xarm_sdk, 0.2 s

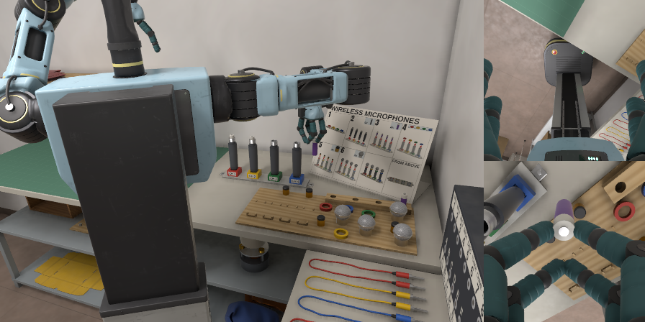R 409 -516 996, 0 0 -100, -94 -34 0, 12, tips 18 -15 130, 19 14 130, -19 6 128, -19 -6 128. L 482 38 1338, 0 0 -100, 0 -100 0, 112, tips 19 66 131, 19 -66 131, -19 -66 131, -19 66 131. Base. Camera -713 -133 1441, 91 -11 -40, -14 -99 -6
right.set_servo_cartesian([408.8, -516.4, 995.9, 180.0, 0.3, -69.9])
right.set_gripper_position(95)
right.move_thumb(18.3, -14.6, 130.3)
right.move_index(18.6, 14.1, 130.3)
right.move_middle(-18.6, 5.8, 128.1)
right.move_ring(-18.6, -5.9, 128.1)
left.set_servo_cartesian([482.3, 37.9, 1338.3, -179.8, 0.1, 0.0])
left.set_gripper_position(850)
left.move_thumb(18.6, 66.1, 131.0)
left.move_index(18.6, -66.1, 131.0)
left.move_middle(-18.6, -66.1, 131.0)
left.move_ring(-18.6, 66.1, 131.0)
base.move(0.0, 0.0, 0.0)

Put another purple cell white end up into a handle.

right.set_servo_cartesian([455.4, -472.0, 1018.8, 180.2, 0.4, -69.8])
right.set_gripper_position(0)
right.move_thumb(18.3, -5.4, 126.7)
right.move_index(18.6, -1.9, 123.7)
right.move_middle(-18.6, -2.7, 123.7)
right.move_ring(-18.6, 2.6, 123.7)
left.set_servo_cartesian([482.4, 38.1, 1338.2, -180.0, 0.1, 0.0])
